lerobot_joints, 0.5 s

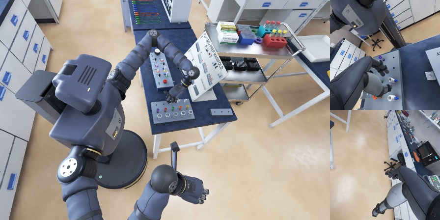R joints 105 53 -70 118 79 -98 62, 485 -201 1034, 0 0 -100, 100 0 0, 96, tips 15 -12 123, 21 106 124, 4 106 125, -13 107 122, -28 104 102. L joints -52 114 47 108 138 -87 -104, 372 300 874, 0 0 -100, 70 72 0, 28, tips 15 -25 125, 24 -68 125, 6 -69 126, -10 -40 66, -21 -39 59. Torso joints 542. Base. Camera 349 -263 1663, -1 51 -86, 98 17 9
{"right_j1.pos": 104.7, "right_j2.pos": 53.3, "right_j3.pos": -70.2, "right_j4.pos": 118.5, "right_j5.pos": 79.1, "right_j6.pos": -97.7, "right_j7.pos": 62.2, "right_grip.pos": 100, "right_thumb_x.pos": 14.9, "right_thumb_y.pos": -12.0, "right_thumb_z.pos": 123.1, "right_index_x.pos": 21.1, "right_index_y.pos": 105.6, "right_index_z.pos": 124.2, "right_middle_x.pos": 3.9, "right_middle_y.pos": 106.3, "right_middle_z.pos": 125.3, "right_ring_x.pos": -12.5, "right_ring_y.pos": 106.7, "right_ring_z.pos": 121.6, "right_little_x.pos": -28.1, "right_little_y.pos": 104.4, "right_little_z.pos": 102.2, "left_j1.pos": -51.6, "left_j2.pos": 113.7, "left_j3.pos": 47.3, "left_j4.pos": 107.5, "left_j5.pos": 138.3, "left_j6.pos": -87.3, "left_j7.pos": -103.8, "left_grip.pos": 29, "left_thumb_x.pos": 14.9, "left_thumb_y.pos": -25.2, "left_thumb_z.pos": 124.5, "left_index_x.pos": 24.0, "left_index_y.pos": -68.3, "left_index_z.pos": 125.5, "left_middle_x.pos": 6.1, "left_middle_y.pos": -68.6, "left_middle_z.pos": 125.6, "left_ring_x.pos": -9.9, "left_ring_y.pos": -40.0, "left_ring_z.pos": 65.9, "left_little_x.pos": -21.4, "left_little_y.pos": -38.6, "left_little_z.pos": 59.4, "t1.pos": 542.2, "forward.pos": 0.0, "left.pos": 0.0, "turn_left.pos": 0.0}

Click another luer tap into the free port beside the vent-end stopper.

{"right_j1.pos": 104.6, "right_j2.pos": 53.3, "right_j3.pos": -70.2, "right_j4.pos": 118.6, "right_j5.pos": 79.1, "right_j6.pos": -97.6, "right_j7.pos": 62.2, "right_grip.pos": 100, "right_thumb_x.pos": 14.9, "right_thumb_y.pos": -12.0, "right_thumb_z.pos": 123.1, "right_index_x.pos": 21.1, "right_index_y.pos": 105.6, "right_index_z.pos": 124.2, "right_middle_x.pos": 3.9, "right_middle_y.pos": 106.3, "right_middle_z.pos": 125.3, "right_ring_x.pos": -12.6, "right_ring_y.pos": 106.7, "right_ring_z.pos": 121.6, "right_little_x.pos": -28.2, "right_little_y.pos": 104.3, "right_little_z.pos": 102.2, "left_j1.pos": -51.9, "left_j2.pos": 113.9, "left_j3.pos": 44.8, "left_j4.pos": 107.8, "left_j5.pos": 137.8, "left_j6.pos": -85.0, "left_j7.pos": -105.5, "left_grip.pos": 18, "left_thumb_x.pos": 14.9, "left_thumb_y.pos": -31.2, "left_thumb_z.pos": 124.5, "left_index_x.pos": 24.0, "left_index_y.pos": -63.3, "left_index_z.pos": 125.5, "left_middle_x.pos": 6.1, "left_middle_y.pos": -62.6, "left_middle_z.pos": 125.6, "left_ring_x.pos": -10.0, "left_ring_y.pos": -39.9, "left_ring_z.pos": 65.9, "left_little_x.pos": -21.1, "left_little_y.pos": -38.7, "left_little_z.pos": 59.4, "t1.pos": 543.0, "forward.pos": 0.1, "left.pos": 0.0, "turn_left.pos": 0.0}
